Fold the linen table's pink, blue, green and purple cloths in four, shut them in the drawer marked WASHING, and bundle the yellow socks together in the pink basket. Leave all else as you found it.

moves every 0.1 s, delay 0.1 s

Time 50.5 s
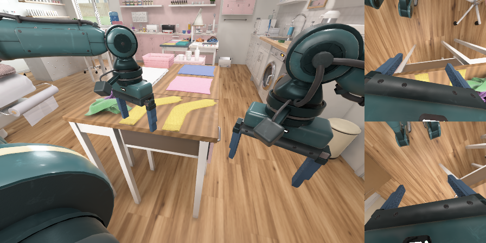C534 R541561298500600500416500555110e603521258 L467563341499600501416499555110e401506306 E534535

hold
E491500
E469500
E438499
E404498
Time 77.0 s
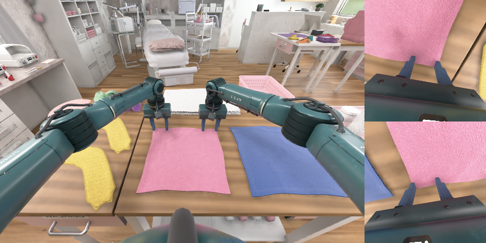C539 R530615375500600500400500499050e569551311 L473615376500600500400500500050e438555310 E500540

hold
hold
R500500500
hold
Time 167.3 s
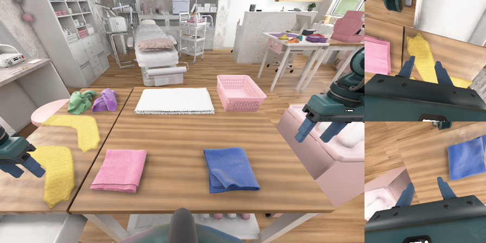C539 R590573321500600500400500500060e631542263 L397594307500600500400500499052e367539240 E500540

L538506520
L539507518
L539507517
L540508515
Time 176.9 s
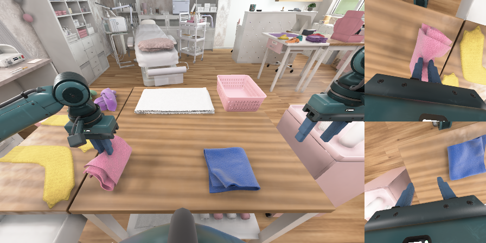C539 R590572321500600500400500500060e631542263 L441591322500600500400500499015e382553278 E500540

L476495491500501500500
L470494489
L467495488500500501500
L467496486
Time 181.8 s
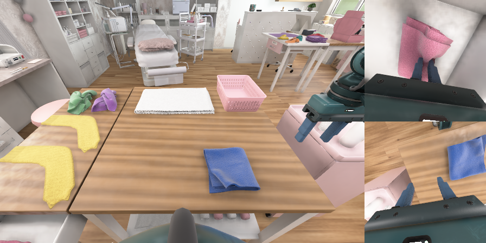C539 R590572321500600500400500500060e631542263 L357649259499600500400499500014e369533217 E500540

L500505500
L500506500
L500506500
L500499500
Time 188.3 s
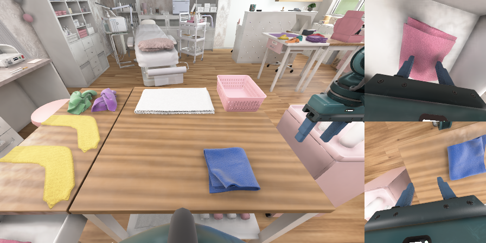C539 R590572321500600500400500500060e631542263 L357643259500600500400500499056e370530213 E500540

L503461500
L505461499
L508462499e512488476
L511464499
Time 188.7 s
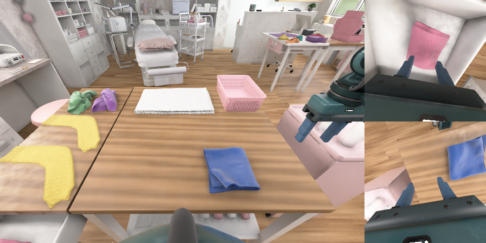C539 R590572321500600500400500500060e631542263 L359627258500600500400500499056e375523203 E500540

L510472499
L508481499499500499500
L504490500
hold
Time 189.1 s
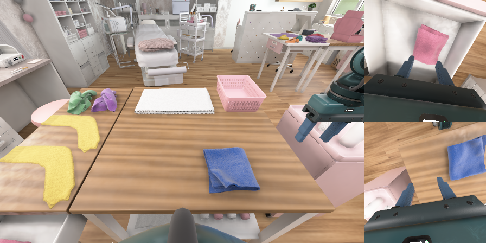C539 R589572321500600500400500500060e631542263 L362617258500600500400500499056e378520198 E500540

hold
hold
L503509500500500500460
L506519499500500500460
L508530499500500500460
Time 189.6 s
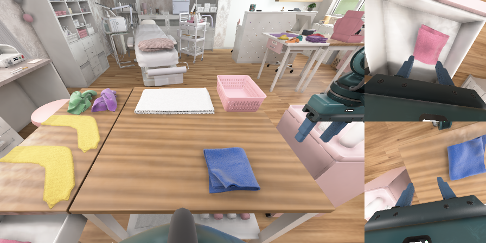C539 R589572321500600500400500500060e631542263 L363620258500600500400500499050e377521200 E500540

L509536499501500500460e491512514
L509539499501500500464
L508539500
L506540499
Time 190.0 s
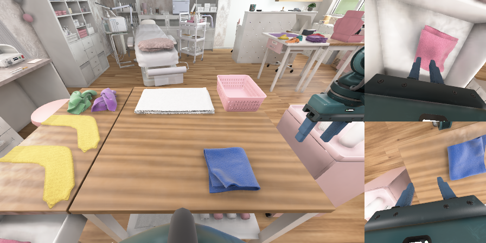C539 R590572321500600500400500500060e631542263 L367635258500600500400500499014e372526208 E500540

L505539499
L503531500
L502520500
L501510500
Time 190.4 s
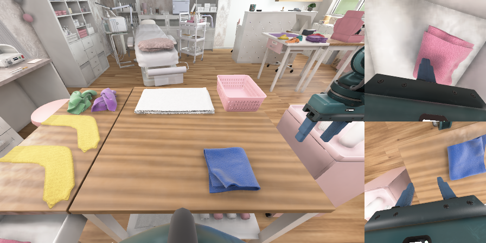C539 R590572321500600500400500500060e631542263 L369650258500600501400500500000e369532218 E500540

hold
hold
hold
hold
L500501500499499500500
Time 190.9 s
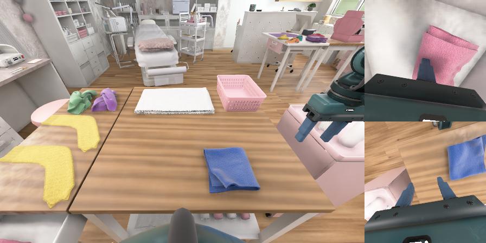C539 R590572321500600500400500500060e631542263 L369651258500600501400500500000e369532218 E500540

hold
L500502500
hold
L500501500
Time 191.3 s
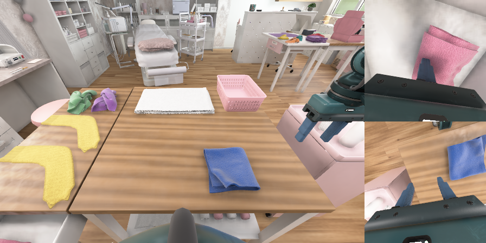C539 R590572321500600500400500500060e631542263 L369652258500600500400500499000e368532219 E500540

L503501500
L508502500
L513502500
L515501500
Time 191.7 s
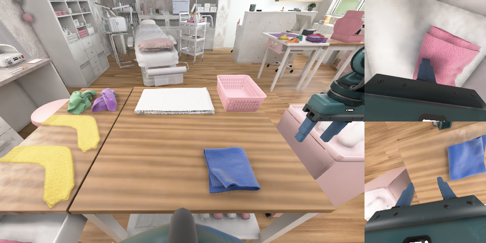C539 R590572321500600500400500500060e631542263 L372652258500600500400500499000e368533220 E500540

L515500500
L514501500
L514501500
L514501500
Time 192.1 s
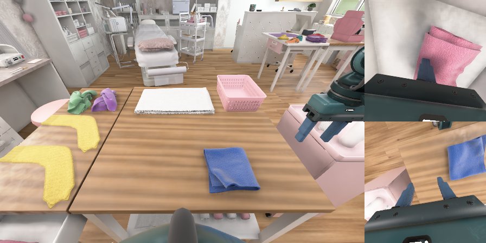C539 R590572321500600500400500500060e631542263 L378653258500600500400500499000e368533220 E500540

L514501500
L515501500
L511500500
L505500500
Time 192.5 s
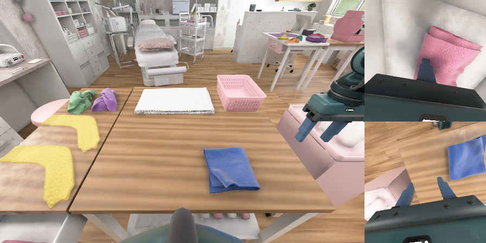C539 R590572321500600500400500500060e631542263 L383653258500600500400500499000e368534221 E500540

hold
hold
hold
L500493500500500500540
L500484500500500500540
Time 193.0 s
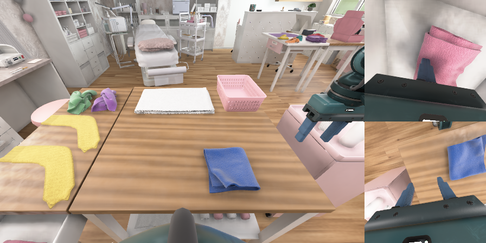C539 R590572321500600500400500500060e631542263 L384652258500600500400500499003e368533220 E500540

L500474500500501500540
L500468500500501500540
L498466499
L495466500e510483475
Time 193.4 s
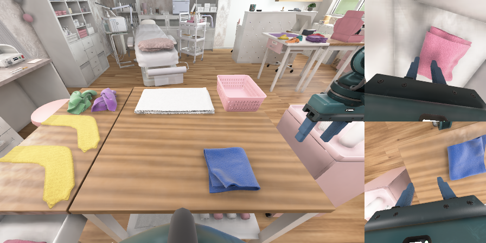C539 R590572321500600500400500500060e631542263 L383639258500600500400500499039e371526211 E500540

L492466500e511485477
L490467501e512487477
L487468501
L486470501
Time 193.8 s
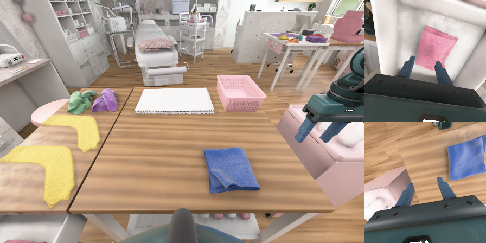C539 R590572321500600500400500500060e631542263 L379625258500600500400500499052e376520202 E500540

L488477500
L491485500
L495492501
hold
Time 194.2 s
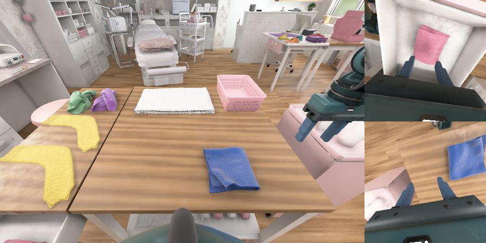C539 R590572321500600500400500500060e631542263 L375617258500600500400500499052e379517198 E500540

hold
hold
L503507500500500501504
L506515500500500502500
L509523500500500503500
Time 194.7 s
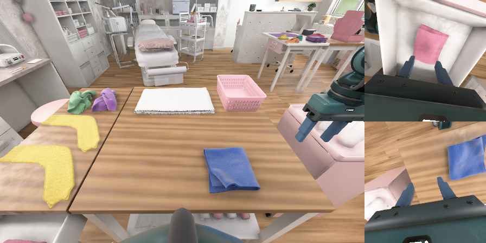C539 R590572321500600500400500500060e631542263 L376619259499600500400499499056e378518200 E500540

L511528499500500504500e489511516
L511531499500500505500e488515517
L509531500500500505500e488516521
L506532500500500505500e489519523
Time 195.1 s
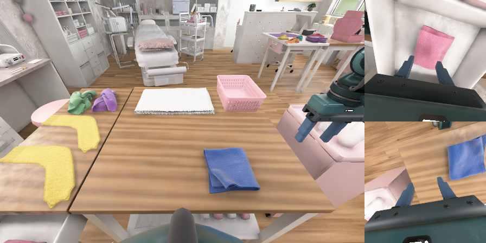C539 R589573321500600500400500500060e631542263 L380632258493600500400493499056e373525208 E500540

L504532499500500504500
L502533500500500503500
L501532500
L500526500
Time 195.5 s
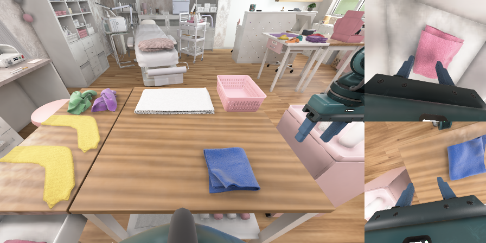C539 R590572321500600500400500500060e631542263 L382646258487599500401487500056e369532219 E500540

L500517500
L500508500
hold
hold
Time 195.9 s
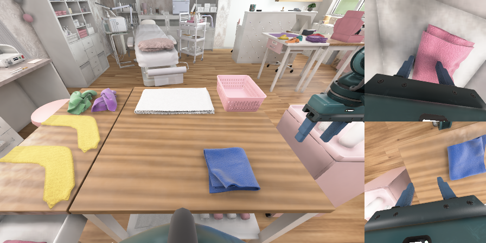C539 R590572321500600500400500500060e631542263 L382652258487599500401487500056e368535223 E500540

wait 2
L500501500
L500502500
L500502500
L500502500
L500502500
